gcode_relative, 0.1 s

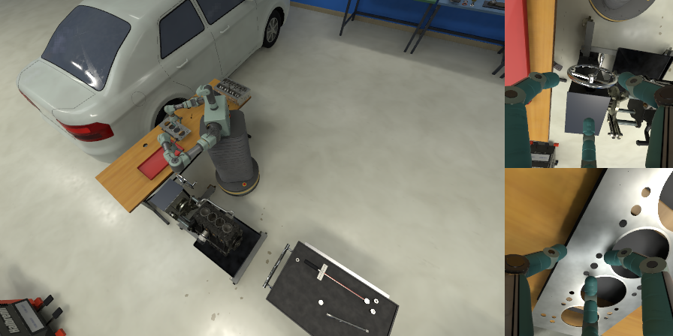R 572 -360 791, 2 1 -100, 68 74 2, 48, tips 0 -40 146, 23 17 144, -22 16 144. L 421 232 1046, 0 0 -100, -100 0 0, 83, tips 0 50 147, 43 -25 146, -43 -25 146. Base. Camera -290 1286 2515, 4 -50 -87, -99 8 -9

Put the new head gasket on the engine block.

T1 G91 G1 X0.3 Y-0.5 Z3.7 A0.0 B0.0 C0.0 S26.8
T1 M100 (thumb) 0.0 -1.5 1.2
T1 M100 (index) 2.8 2.8 2.3
T1 M100 (middle) -3.1 2.5 2.2
T2 G91 G1 X0.4 Y-0.1 Z-0.2 A0.0 B0.0 C0.0 S83.2
